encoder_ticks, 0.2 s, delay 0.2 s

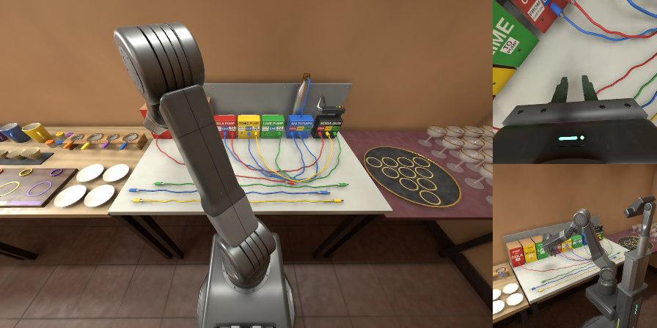R joints -41 34 89 -29 59 101, 535 220 109, 30 -29 -91, -70 -72 -1, 27. Torso joints 397. Base. Head 0 46. Camera -88 1 600, 70 0 -72, 0 -100 0
1577,2435,3055,1718,2715,3201,27,397,0,0,2048,2046,2569

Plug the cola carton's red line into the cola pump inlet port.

1646,2364,3180,1712,2709,3311,27,397,0,0,2048,2047,2569
